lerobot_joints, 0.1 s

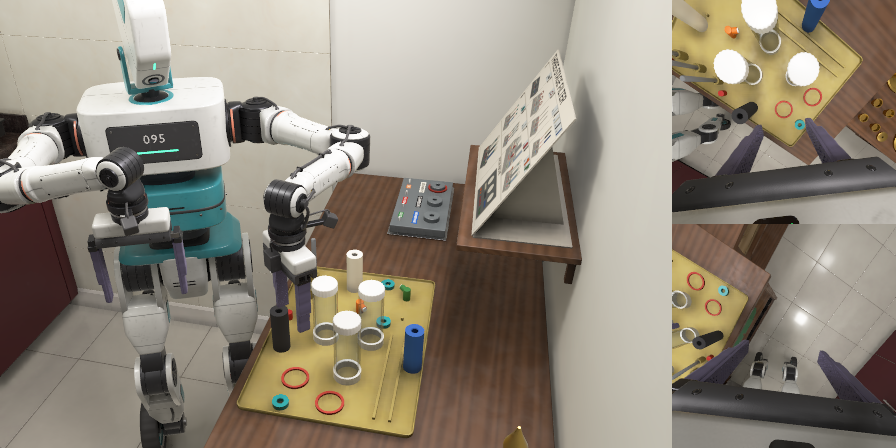R joints 95 7 -75 69 -91 107 -117, 508 -15 252, 0 0 -100, 0 -100 0, 128. L joints 94 39 -87 77 92 -97 149, 550 258 187, 0 0 -100, 93 37 0, 78. Torso joints 388. Base. Camera 1506 185 985, -84 14 -53, 18 98 -1
{"right_j1.pos": 95.1, "right_j2.pos": 7.3, "right_j3.pos": -74.7, "right_j4.pos": 69.5, "right_j5.pos": -90.8, "right_j6.pos": 106.7, "right_j7.pos": -117.2, "right_grip.pos": 100, "left_j1.pos": 94.3, "left_j2.pos": 39.5, "left_j3.pos": -86.9, "left_j4.pos": 76.6, "left_j5.pos": 92.0, "left_j6.pos": -96.6, "left_j7.pos": 148.8, "left_grip.pos": 61, "t1.pos": 387.5, "forward.pos": 0.0, "left.pos": 0.0, "turn_left.pos": 0.0}

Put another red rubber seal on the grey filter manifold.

{"right_j1.pos": 95.1, "right_j2.pos": 7.3, "right_j3.pos": -74.7, "right_j4.pos": 69.4, "right_j5.pos": -90.8, "right_j6.pos": 106.7, "right_j7.pos": -117.3, "right_grip.pos": 100, "left_j1.pos": 93.2, "left_j2.pos": 39.8, "left_j3.pos": -87.0, "left_j4.pos": 77.3, "left_j5.pos": 91.3, "left_j6.pos": -95.3, "left_j7.pos": 149.1, "left_grip.pos": 61, "t1.pos": 387.7, "forward.pos": 0.1, "left.pos": 0.0, "turn_left.pos": 0.0}
